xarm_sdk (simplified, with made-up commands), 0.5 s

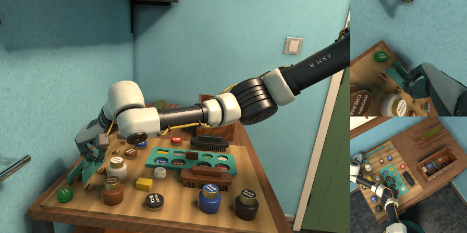R 392 -711 68, -29 -22 -93, 59 -81 1, 1, tips 15 39 125, 24 55 126, 6 55 125, -10 40 61, -21 40 56. Base. Camera 662 -163 395, -68 -66 -32, -71 71 5
arm.set_servo_cartesian([391.8, -711.1, 68.3, 179.5, 21.4, 36.0])
arm.set_gripper_position(8)
arm.move_thumb(15.2, 39.5, 124.6)
arm.move_index(24.4, 55.4, 125.7)
arm.move_middle(6.0, 55.4, 125.4)
arm.move_ring(-9.8, 40.3, 61.2)
arm.move_little(-21.0, 40.0, 55.7)
base.move(0.0, 0.0, 0.0)

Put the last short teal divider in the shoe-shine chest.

arm.set_servo_cartesian([362.5, -706.2, 146.4, 178.9, 20.9, 19.1])
arm.set_gripper_position(0)
arm.move_thumb(16.1, 48.6, 121.7)
arm.move_index(22.4, 50.4, 123.7)
arm.move_middle(5.7, 51.0, 123.4)
arm.move_ring(-9.8, 40.3, 58.2)
arm.move_little(-21.3, 40.8, 52.4)
